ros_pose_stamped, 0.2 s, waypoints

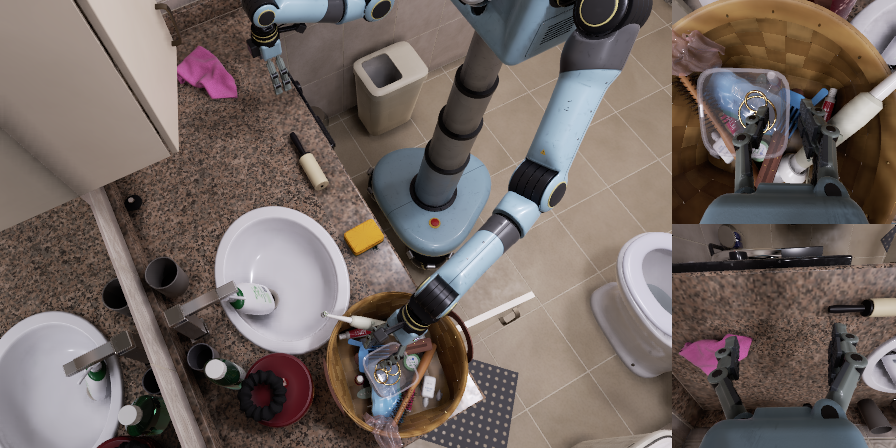R 515 -241 159, 0 0 -100, 0 100 0, 104. L 623 524 88, 57 11 -81, 3 -99 -11, 40. Camera 769 615 1234, -17 -34 -93, -88 47 -1
right_pose: {position: {x: 0.5155, y: -0.2411, z: 0.1590}, orientation: {x: 0.000, y: -1.000, z: 0.000, w: 0.000}}
right_gripper: {position: 0.1040}
left_pose: {position: {x: 0.6229, y: 0.5244, z: 0.0876}, orientation: {x: -0.952, y: 0.003, z: -0.299, w: 0.059}}
left_gripper: {position: 0.0404}

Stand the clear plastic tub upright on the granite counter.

right_pose: {position: {x: 0.5154, y: -0.2410, z: 0.1591}, orientation: {x: 0.000, y: -1.000, z: 0.000, w: 0.000}}
left_pose: {position: {x: 0.6233, y: 0.5249, z: 0.0871}, orientation: {x: -0.952, y: 0.003, z: -0.299, w: 0.060}}
